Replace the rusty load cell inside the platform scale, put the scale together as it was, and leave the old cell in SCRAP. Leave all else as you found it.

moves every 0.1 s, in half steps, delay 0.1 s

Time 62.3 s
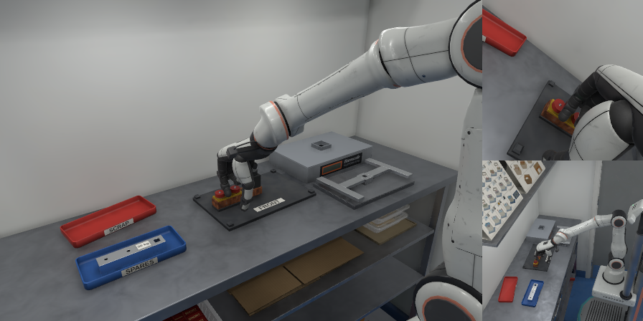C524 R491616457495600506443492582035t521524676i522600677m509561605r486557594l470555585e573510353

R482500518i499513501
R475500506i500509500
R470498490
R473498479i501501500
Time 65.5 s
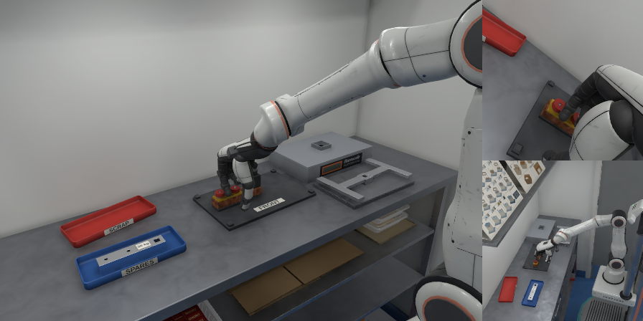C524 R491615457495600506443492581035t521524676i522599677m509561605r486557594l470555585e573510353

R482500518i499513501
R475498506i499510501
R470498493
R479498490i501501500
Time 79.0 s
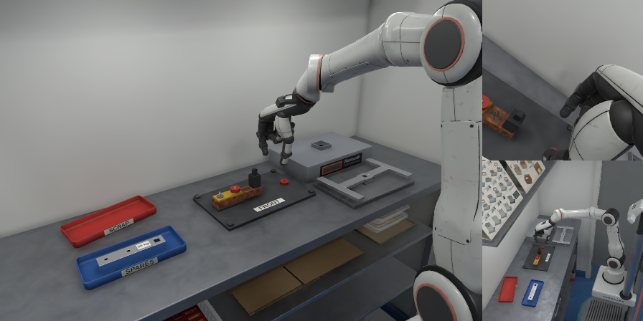C524 R518600489497600504442495582039t521525677i521608678m509562606r486558593l470555584e572512368

R424486429
R433496439501500501500
R446504452501500501500
R462518465
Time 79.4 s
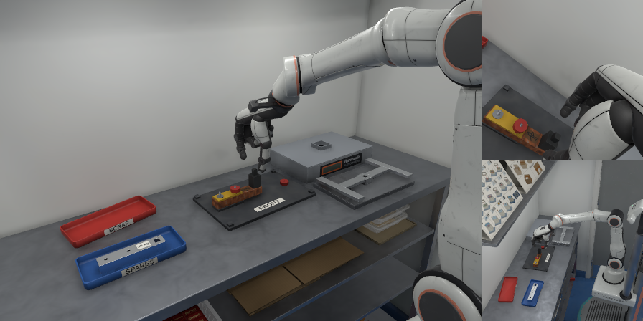C524 R502598476496600506443493582040t521524677i521609678m509562606r486558593l470555584e573510358

R473532473500498503500
R483532483
R493520493
R501506499
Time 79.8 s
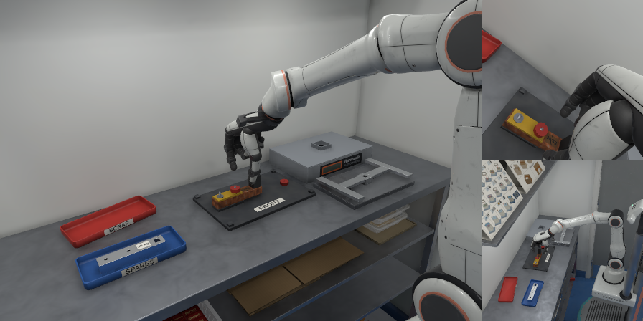C524 R496604471495600507442492581040t521524677i521609678m509562606r486558593l470555584e572510357

hold
R501498499
hold
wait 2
R492512492500502500500
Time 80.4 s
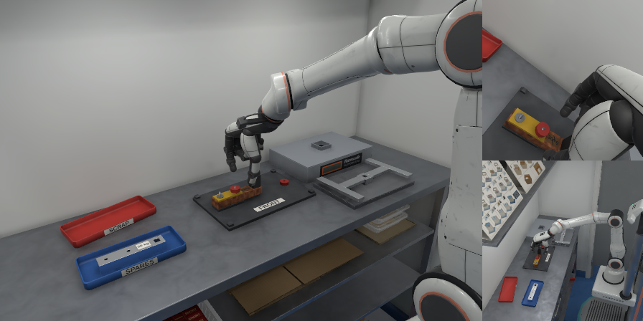C524 R496605471495600506442492581040t521524677i521609678m509562606r486558593l470555584e572510358

R483524486
R486534489
R496536496
R501536499
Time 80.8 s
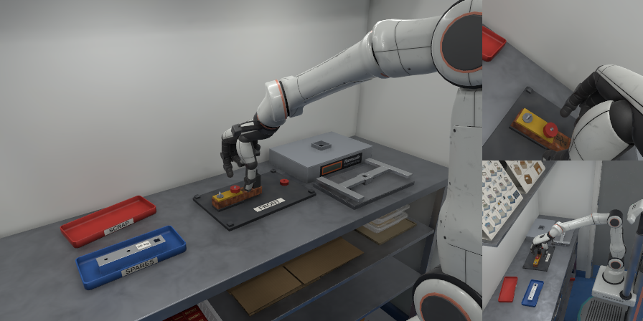C524 R493608469495600506443492582040t521524677i521609678m509562606r486558593l470555584e571510359

R501530499
R501516499501500501500
hold
hold
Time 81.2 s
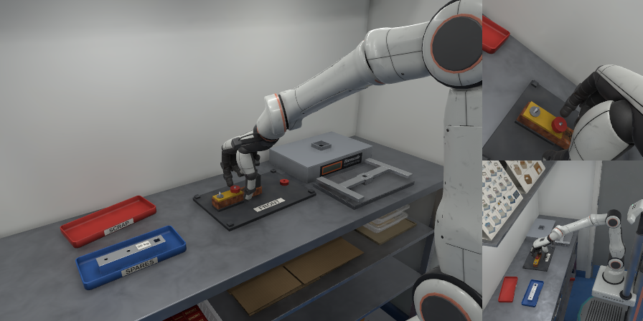C524 R493616469495600507443492582040t521524677i521609678m509562606r486558593l470555584e570511361

hold
hold
R501498496
R501498490
R501498487
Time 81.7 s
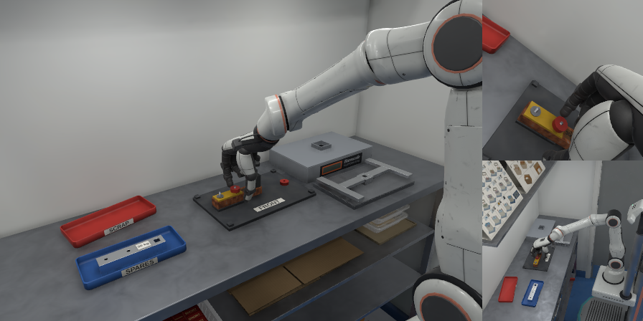C524 R493616468495600507443492582040t521524677i521609678m509562606r486558593l470555584e570511360

R501498487
R501498487
R501498487
R501500487
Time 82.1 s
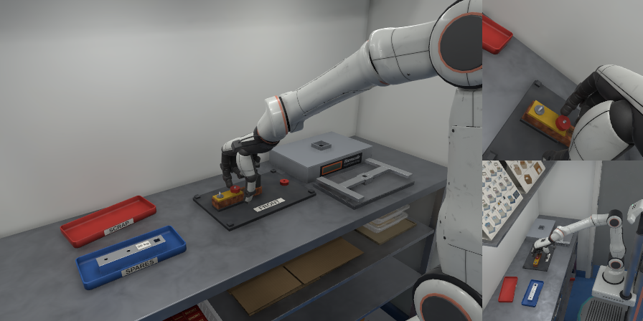C524 R493615466495600507443491582041t521524677i521612678m509562606r486558593l470555584e571510359

R501500484i500495500
R501500484
R501500484i501492499
R503500486i501490499
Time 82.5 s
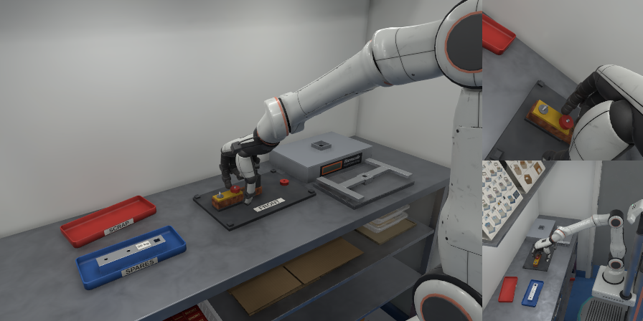C524 R493615464495600507443491581043t521524677i520615679m509562606r486558593l470555584e572510357

R504500484i501490499
R504500484i501490499
R506502486i501490499
R508502489
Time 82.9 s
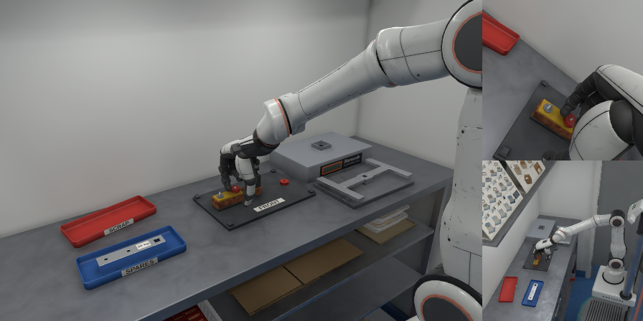C524 R492615461495600507442491581040t521524677i522608678m509562606r486558593l470555584e573510355

R510500490i499496500
R508498492i499502500
R510498493i499505501
R511500494i500505501
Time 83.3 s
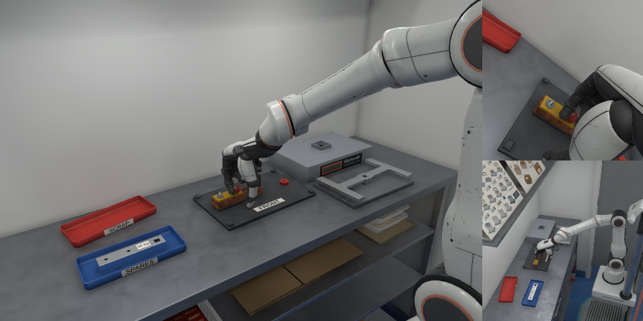C524 R494615459495600507443491582038t521524677i522604677m509562606r486558593l470555584e574510353

R513498499i499504501
R514498500i499503500
R514500503
R514500506
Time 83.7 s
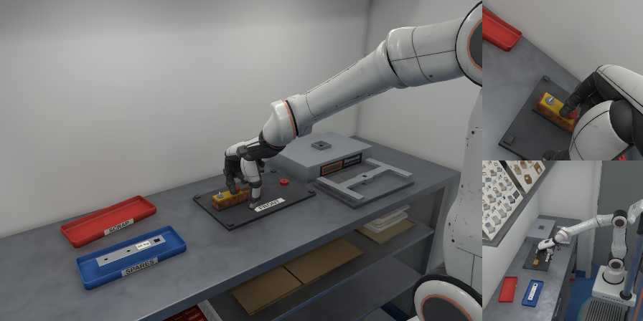C524 R496615458495600507442491581039t521524677i522608678m509562606r486558593l470555584e575509352

R516500507i498503500
R516500510i498505500
R516500510i498506500
R513500510
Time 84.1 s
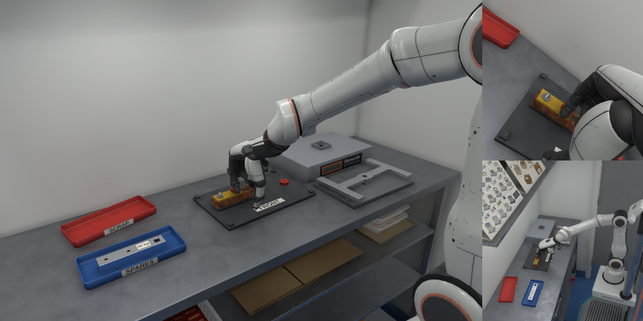C524 R498615459495600507442491581038t521524677i522606678m509562606r486558593l470555584e575509351

R510500513i498507500
R509500514i498508500
R509502514
R509502514i497511501
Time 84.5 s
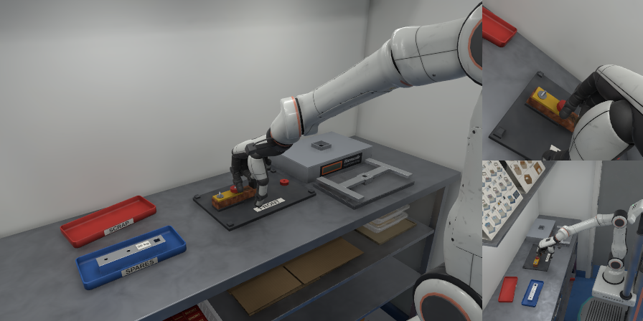C524 R500615460494600507442491581037t521524677i522604677m509562606r486558593l470555584e575509352

R507502516i497513501
R506502517i498514501
R501502516i499514501
R500502514
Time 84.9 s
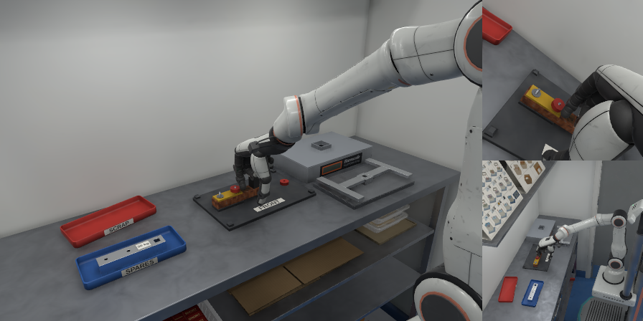C524 R502615463495600507443491582041t521524677i519610678m509562606r486558593l470555584e575509353

R499500513i501508501
R497500511i502504500
R496498510i502500500
R497498508i501495500
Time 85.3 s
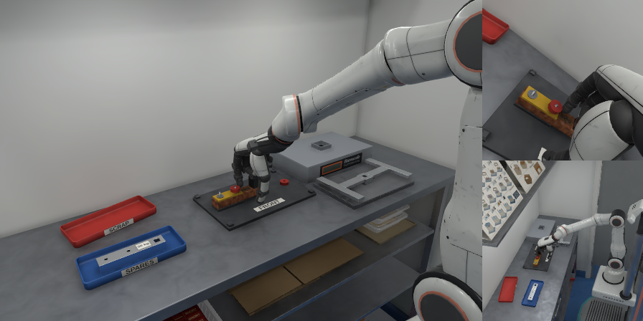C524 R501616466495600507443492582045t521524677i521618678m509562606r486558593l470555584e574510355

R497498508i500492500
R493498507
R490498504i500496500
R490500501
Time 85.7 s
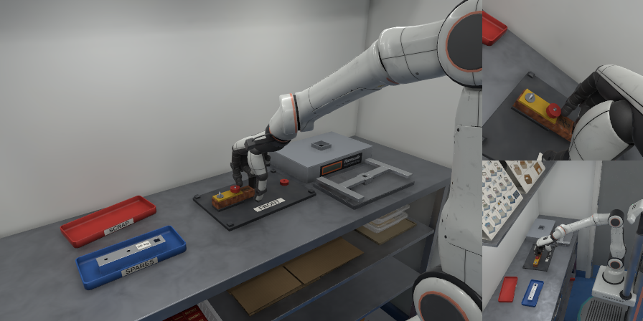C524 R500615468495600507443492582041t521524677i521611678m509562606r486558593l470555584e572510357

R490500499i501499500
R490498499
R490498496i501498500
R490498493i501498499
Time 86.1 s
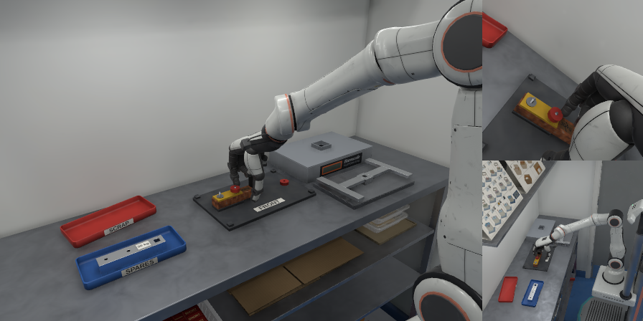C524 R498616468495600507443492582041t521524677i521610678m509562606r486558593l470555584e572510358

R489498492i501497499
R489498489
R490498490i502495500
Ri502493500
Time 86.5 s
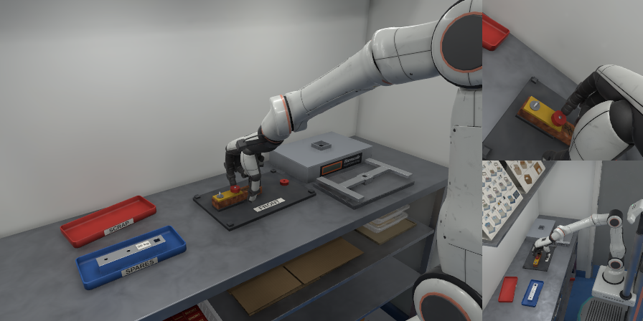C524 R495615467495600507443491582042t521524677i520613678m509562606r486558593l470555584e571510358

Ri502492500
Ri501491500
hold
R500500492i501490499
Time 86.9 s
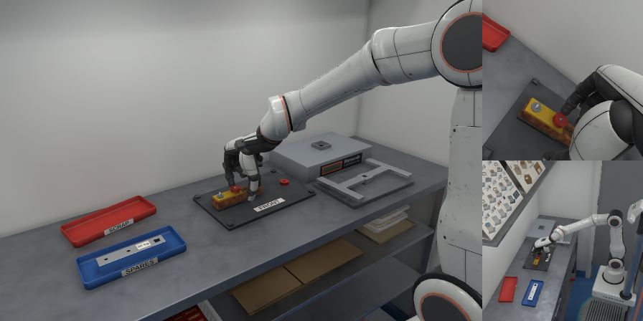C524 R495615467495600507443491582042t521524677i521613678m509562606r486558593l470555584e571510358

R493500479
R487502467i502489499
R493502462i502487499
R506504466i501487499
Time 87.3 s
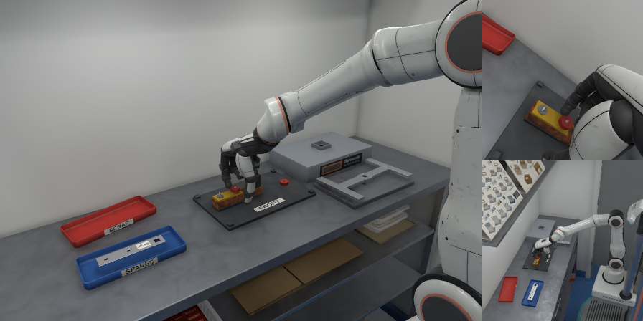C524 R492615463495600508443491582041t521524677i522611678m509562606r486558593l470555584e572510357

R518502476
R527500487
R531498500i499506501
R531500511i499508501
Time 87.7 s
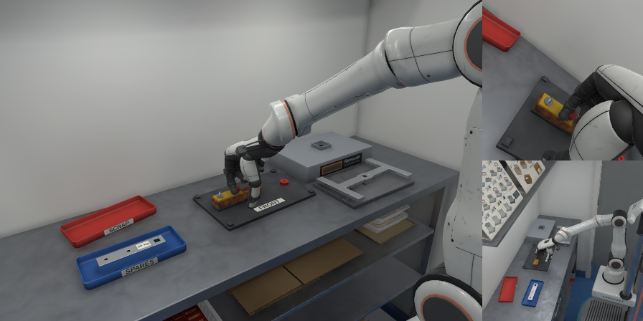C524 R496615459495600507443491581036t521524677i523600677m509562606r486558593l470555584e574509353

R527498524i499508501
R521498532i499509501
R510498535i498511501
R500498534i498515501
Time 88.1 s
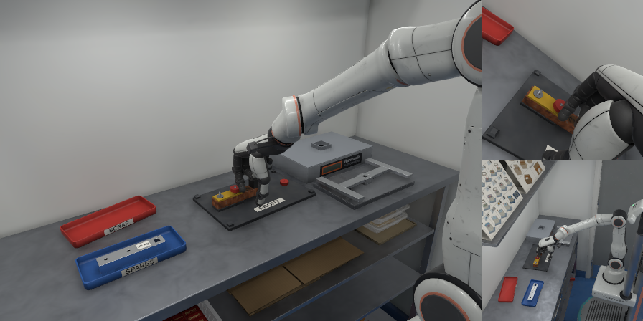C524 R501615463495600507442492581035t521524677i522600678m509562606r486558593l470555584e574510353

R486500523i498514500
R477500511i499510500
R472498497i500502500
R472498486i501495500
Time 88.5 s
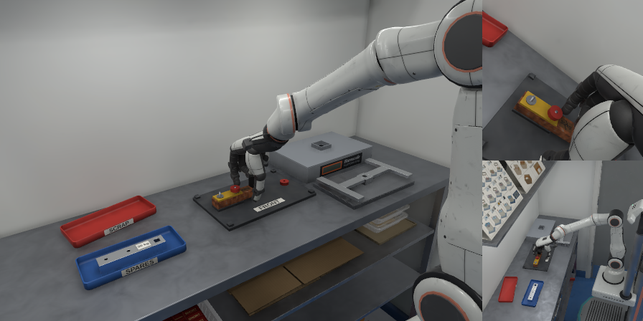C524 R498616468495600506443492582043t521524677i520616678m509562606r486558593l470555584e572510358

R476498476i501493500
R480498469i501492500
R493500465i502490500
R504500465i501489500
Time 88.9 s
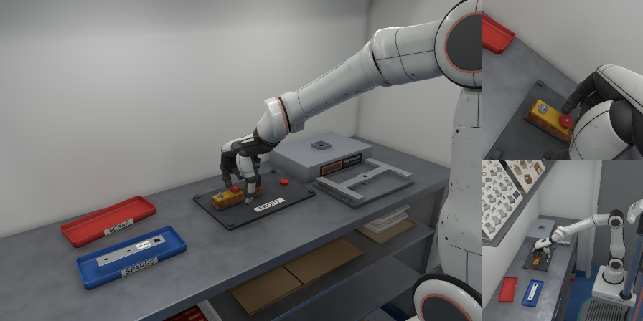C524 R493615463495600507443491582043t521524677i521615678m509562606r486558593l470555584e572510357

R517502475i501489499
R525502486i500491499
R533500501
R534498514
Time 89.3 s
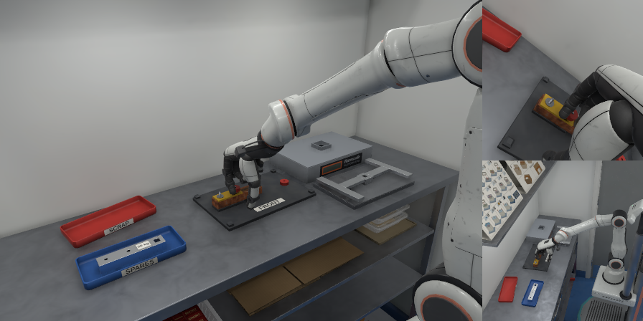C524 R495616458495600507442491581038t521524677i523604678m509562606r486558593l470555584e574509353

R533498527i498502500
R524498532i498505500
R514500534i498509501
R503500534i498512501
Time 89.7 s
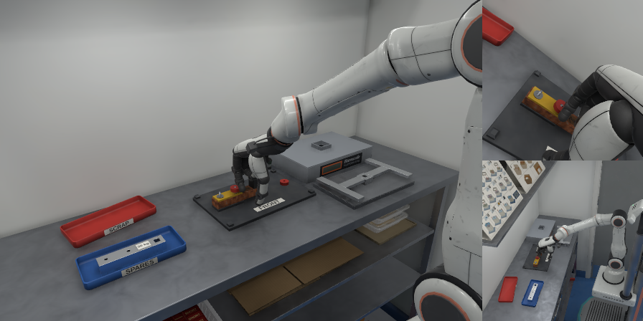C524 R501615463495600507442492581034t521524677i522598676m509562606r486558593l470555584e574510354

R489498525i498513501
R479500510i499511501
R472500497i500507501
R472498486i501501501
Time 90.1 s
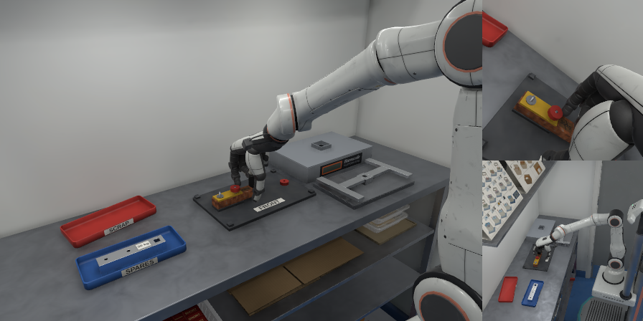C524 R499616468495600506443492582041t521524677i520612678m509562606r486558593l470555584e572510358

R475496475i502497500
R482498467i502494500
R491500466i502492500
R504500467i501490499
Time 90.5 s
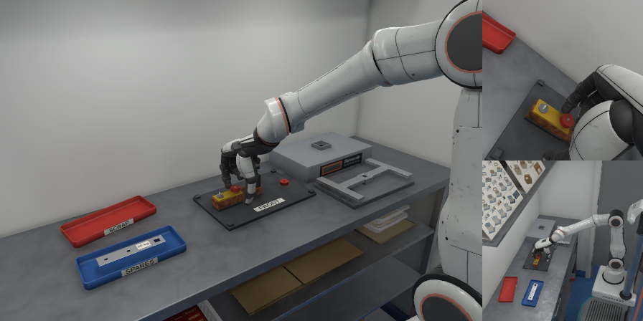C524 R493615463495600507443491582044t521524677i521616679m509562606r486558593l470555584e572510357

R516500476i500490499
R525498486i500491499
R533498501i499494499
R537498514
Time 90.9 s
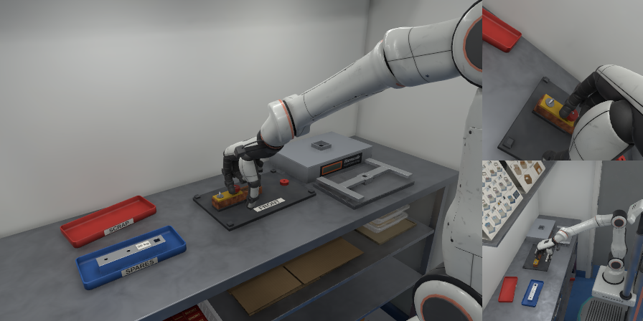C524 R495615458495600507442491581039t521524677i523606678m509562606r486558593l470555584e574509353

R535500527i498501500
R526498534i498505501
R513500535i498508501
R501500533i498512502
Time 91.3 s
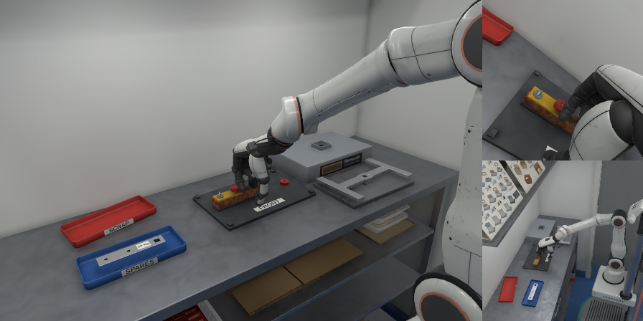C524 R501615463495600507442492581035t521524677i522599677m509562606r486558593l470555584e574510353

R489500523i498513501
R480500511i499511501
R473498499i500507500
R469498486
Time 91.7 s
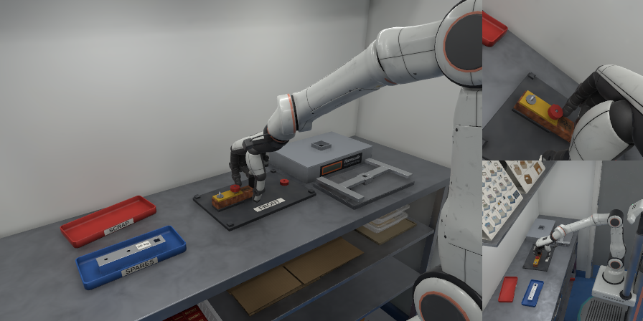C524 R498616468495600506443492582042t521524677i520613678m509562606r486558593l470555584e572510358

R473498476i501500500
R480498469i502496500
R494498466i502494500
R504498467i502492500
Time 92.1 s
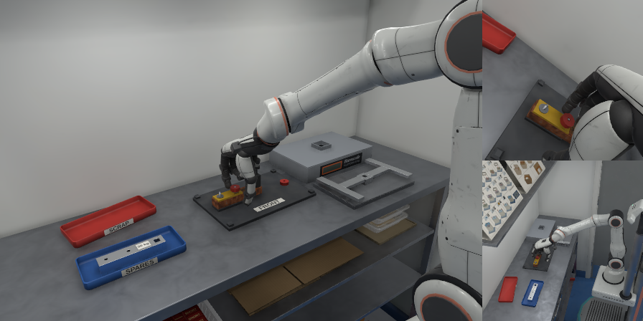C524 R493615463495600507443491582044t521524677i521617678m509562606r486558593l470555584e572510357

R517500477i501490500
R525500486i500490500
R533500501i499491500
R537500514i499494499
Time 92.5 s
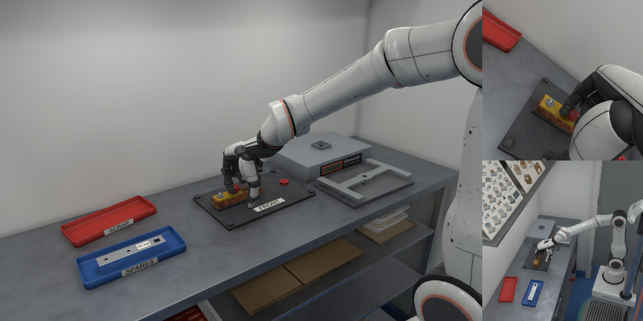C524 R495615458495600507442491581040t521524677i523608678m509562606r486558593l470555584e574509353

R537500528i497499499
R527498535i498505500
R516500535i498509501
R503500534i498512501
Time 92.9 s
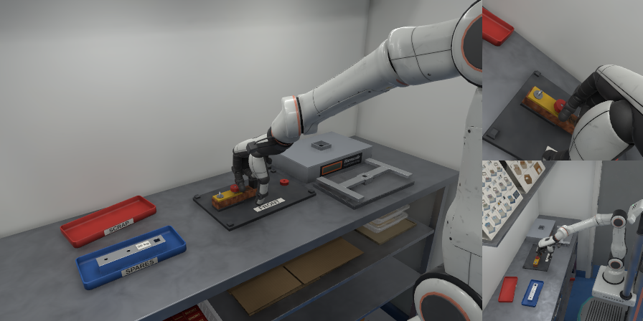C524 R501615463495600507442491581035t521524677i522598677m509562606r486558593l470555584e574510353

R487500524i498513501
R479500513i499512501
R473498499i500508501
R472498489
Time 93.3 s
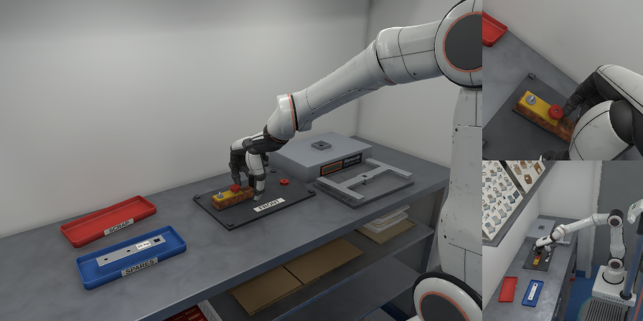C524 R498616468495600506443492582042t521524677i520613678m509562606r486558593l470555584e572510358

R484498490i501500500
Ri501497500
Ri501495500
Ri501493500
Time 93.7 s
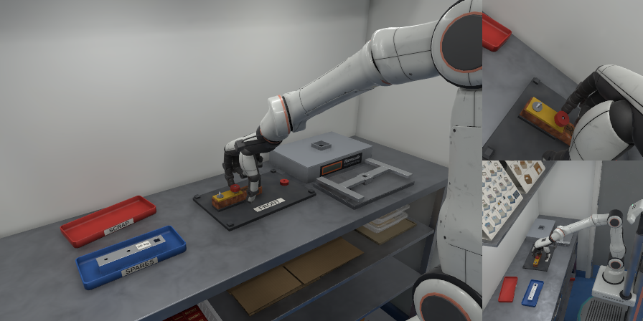C524 R495616466495600507443492582044t521524677i520616678m509562606r486558593l470555584e571510358

Ri501492500
R497498492i501491500
R489498477i501490499
R489498466i501489499
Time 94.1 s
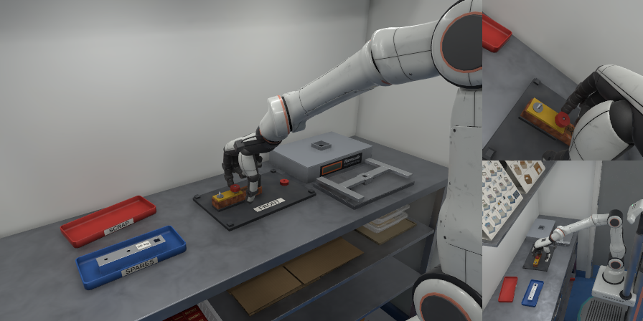C524 R494615466495600507443491582043t521524677i521615679m509562606r486558593l470555584e571510358

R497500463i502488499
R511500469i501488499
R523500480i500490499
R530498493
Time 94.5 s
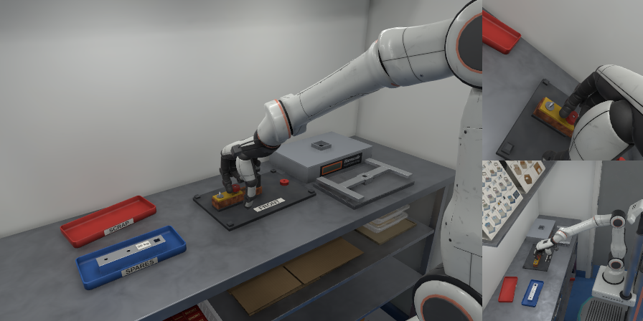C524 R494616459495600507443491581038t521524677i522604678m509562606r486558593l470555584e573510354

R533498507i499500500
R533498518i499503500
R528500528i499506501
R520500534i498508501
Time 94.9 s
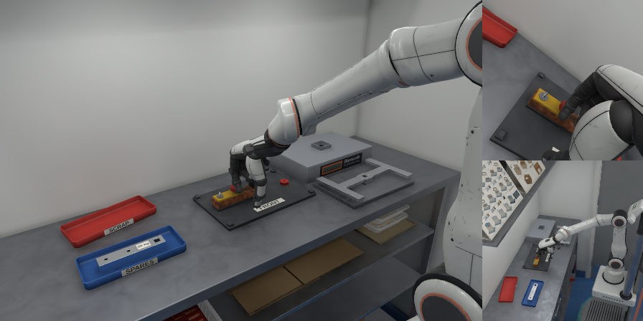C524 R500615461495600507442491581035t521524677i522600677m509562606r486558593l470555584e575509352

R509500534i498511501
R493500527i498512501
R483500517i500509501
R476498504i500504500
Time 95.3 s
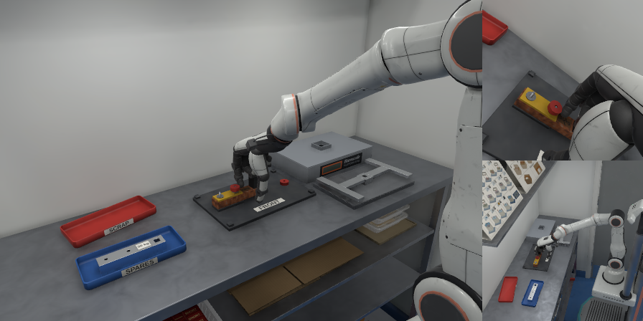C524 R500616467495600506443492582041t521524677i520611678m509562606r486558593l470555584e573510356

R473498493i501499500
R477498489i501496500
Ri501493500
Ri501492500
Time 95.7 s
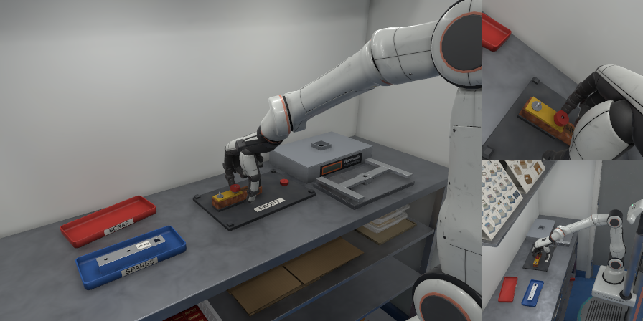C524 R495616466495600507443492582043t521524677i521615678m509562606r486558593l470555584e571510358

Ri501492500
Ri501491499
R501498501t500504500i500498500
R494498511499500499500t500510500i500500499
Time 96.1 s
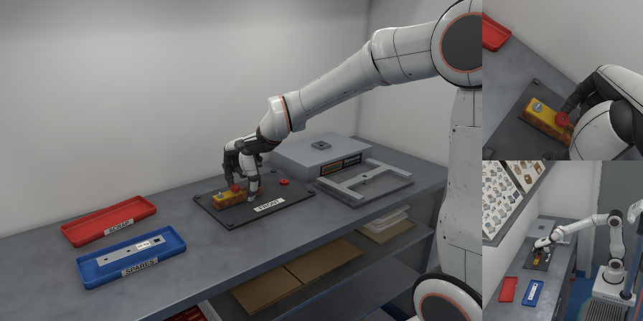C524 R495615467495600507443491582042t521524677i521613678m509562606r486558593l470555584e571510358

R487496521496500499500t500512500i500501500
R483494525493500496500t500502499i500495499m500500499
R486492523493500496500t501504498i501488499m500500496r500500497l500501497
R492494511t500502500i500498500m499500500r500500501l501500500
